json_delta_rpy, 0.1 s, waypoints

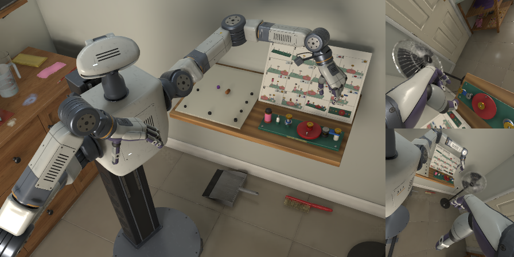R 299 -118 458, -1 0 -100, 18 98 0, 96, tips 15 -12 123, 21 106 124, 4 106 125, -13 107 122, -28 104 102. L 454 626 237, -7 10 -99, -98 20 8, 28, tips 15 -17 124, 15 -78 125, 7 -43 74, -10 -40 66, -22 -39 60. Base. Camera 935 -439 1186, -55 46 -70, 70 71 -9

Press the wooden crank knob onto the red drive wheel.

{"right": {"position": {"x": -0.2, "y": 0.1, "z": 0.5}}, "left": {"position": {"x": -37.9, "y": -7.8, "z": 21.1}, "rotation": {"roll": 0.0, "pitch": 2.3, "yaw": -5.9}, "grip": 0.16, "thumb": {"thumb_x": 0.0, "thumb_y": -9.0, "thumb_z": 0.0}, "index": {"index_x": 0.0, "index_y": 11.0, "index_z": 0.0}, "middle": {"middle_x": 0.0, "middle_y": 0.0, "middle_z": -0.1}, "ring": {"ring_x": 0.0, "ring_y": 0.0, "ring_z": -0.3}, "little": {"little_x": 0.2, "little_y": 0.0, "little_z": 0.0}}}
